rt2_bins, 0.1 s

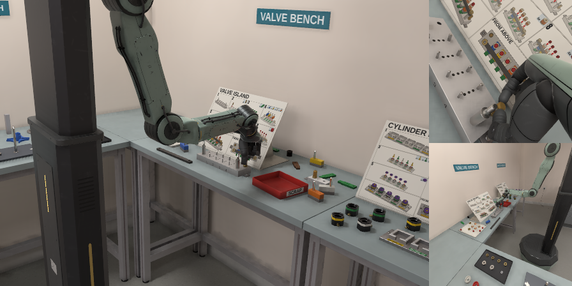R 632 86 41, 3 2 -100, 83 55 4, 5, tips 22 38 128, 24 70 130, 8 54 76, -14 52 68. Base. Camera -507 -1139 666, 59 74 -31, 79 -61 3

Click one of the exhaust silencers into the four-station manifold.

0 128 128 128 128 128 128 233 128 126 128 128 130 128 128 128 128 128 128 128 128 128 128
